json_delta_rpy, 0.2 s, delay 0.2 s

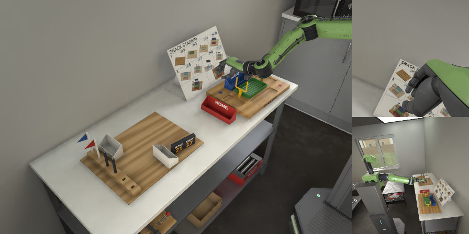R 353 -728 1098, 15 -55 -82, -5 -84 55, 16, tips 16 31 124, 21 63 125, 4 63 125, -12 64 121. Base. Camera 1374 64 1917, -51 -56 -65, -74 67 0

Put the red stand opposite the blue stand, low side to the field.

{"arm": {"position": {"x": 0.2, "y": 0.1, "z": -15.0}, "rotation": {"roll": 1.1, "pitch": 5.8, "yaw": 5.6}}}
